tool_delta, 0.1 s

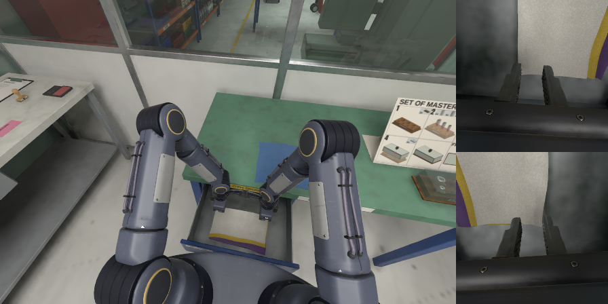R 154 820 327, 0 100 0, 19 0 98, 26. L -27 820 364, 0 100 1, -19 1 -98, 26. Base. Head 10 50. Camera 1586, 0 77 64, 100 0 0

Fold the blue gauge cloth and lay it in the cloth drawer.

R500497478500500500500 L501504479500500500500 B500500500
